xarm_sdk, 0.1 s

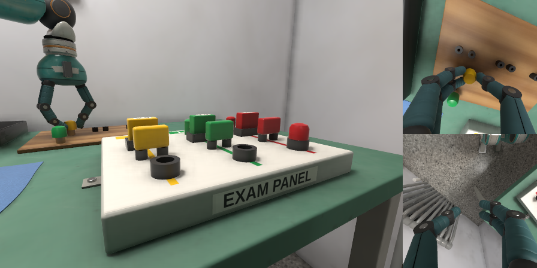R 429 -305 161, -1 2 -100, 1 100 2, 34, tips 0 -26 145, 12 25 146, -12 25 147. L 527 430 40, -1 0 -100, 88 -47 -1, 17, tips 0 19 145, 12 -15 146, -12 -15 146. Base. Head 14 12. Camera 179 23 103, 95 24 -20, 25 -97 0
right.set_servo_cartesian([428.8, -304.7, 160.9, 178.9, -0.3, 179.3])
right.set_gripper_position(229)
right.move_thumb(0.0, -26.1, 145.4)
right.move_index(11.5, 24.9, 146.4)
right.move_middle(-11.5, 25.2, 146.5)
left.set_servo_cartesian([527.3, 429.6, 40.0, -179.5, -0.1, 61.8])
left.set_gripper_position(113)
left.move_thumb(0.0, 18.9, 145.0)
left.move_index(11.5, -15.2, 146.4)
left.move_middle(-11.5, -14.7, 146.3)
base.move(0.0, 0.0, 0.0)
head.move(14.3, 11.6)

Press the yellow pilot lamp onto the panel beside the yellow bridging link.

right.set_gripper_position(230)
right.move_thumb(0.0, -25.9, 145.0)
right.move_index(11.5, 24.8, 146.4)
right.move_middle(-11.5, 25.4, 146.5)
left.set_servo_cartesian([527.3, 429.6, 53.8, -179.6, -0.1, 61.8])
left.set_gripper_position(11)
left.move_thumb(0.0, 11.5, 142.6)
left.move_index(11.5, -10.9, 144.5)
left.move_middle(-11.5, -8.3, 144.1)
head.move(14.1, 11.6)
